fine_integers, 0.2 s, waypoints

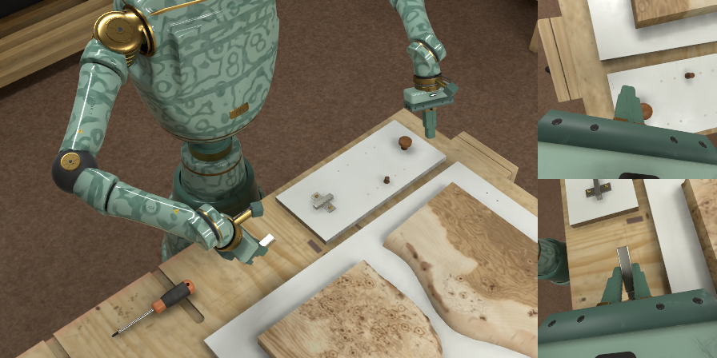R 483 -218 982, 1 60 -80, 100 -1 0, 17. L 490 333 985, 37 -16 -92, -39 -92 0, 0. Base. Camera 1263 -820 2274, -52 43 -74, 64 76 -1
48342,-21763,98214,-18623,-18525,-6206,1714,49032,33289,98466,29355,-6003,6162,0,0,0,0

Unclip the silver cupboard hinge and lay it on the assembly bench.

48897,-24947,96522,-18405,-18357,-6544,0,49011,33231,98427,29377,-6022,6171,0,6,-20,0
